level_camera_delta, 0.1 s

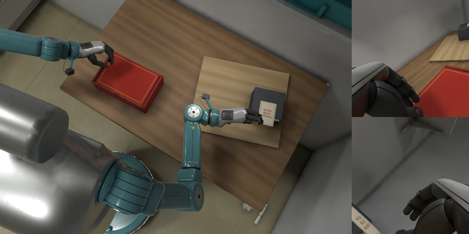R 273 1182 321, 78 61 -9, 61 -79 -7, 28, tips 15 25 124, 21 68 126, 4 69 125. L -257 1182 545, 34 93 -16, -77 18 -62, 8, tips 15 -35 124, 21 -58 125, 4 -58 126. Base. Camera 1328, 0 96 27, 100 0 0

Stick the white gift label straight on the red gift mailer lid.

R500504501500499500501t500500500i500500500m500500500 L500500500500500500501t500500500i500500500m500500500 B500500500
